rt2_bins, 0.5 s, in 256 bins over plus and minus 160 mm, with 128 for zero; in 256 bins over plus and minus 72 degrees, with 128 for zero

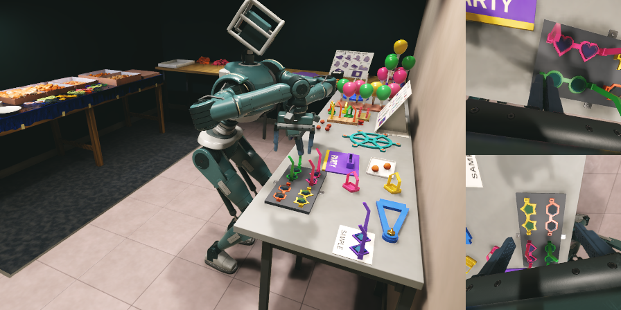R 356 -386 920, 0 0 -100, -97 -24 0, 100. L 330 -131 799, 26 0 -96, 0 -100 0, 5. Base. Camera 594 -1356 1349, -39 82 -42, 90 43 1

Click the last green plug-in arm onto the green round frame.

0 128 128 128 128 128 128 24 129 128 115 128 128 128 255 128 128 128
